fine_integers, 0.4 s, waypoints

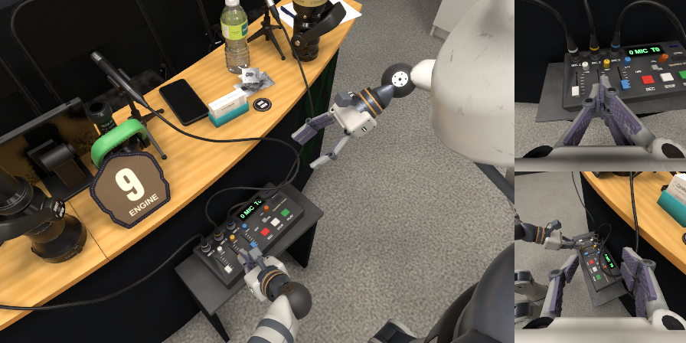R 462 -151 293, 29 75 -59, 93 -36 0, 71. L 441 79 73, 77 -6 -64, -8 -100 0, 0. Camera 155 253 925, 44 -36 -82, -67 -74 -3
46219,-15105,29285,-19980,-13632,-10172,7062,44103,7853,7255,28150,-1197,13189,0

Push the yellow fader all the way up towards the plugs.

46228,-15114,29288,-19979,-13631,-10174,7062,47338,8133,7282,28169,-1200,13168,22
